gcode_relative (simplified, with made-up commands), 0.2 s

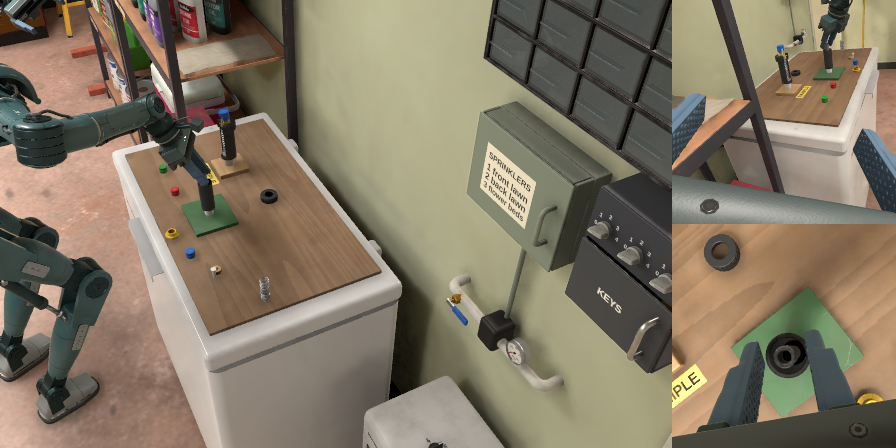R 337 -534 140, 32 -37 -87, -75 -66 0, 31. L 438 229 278, 7 -99 -7, -91 -4 -41, 110. Base. Camera -461 -1615 1142, 57 48 -66, 65 -76 1

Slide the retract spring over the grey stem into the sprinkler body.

T1 G91 G1 X10.3 Y-21.4 Z8.3 A0.0 B0.0 C-0.5 S38.4
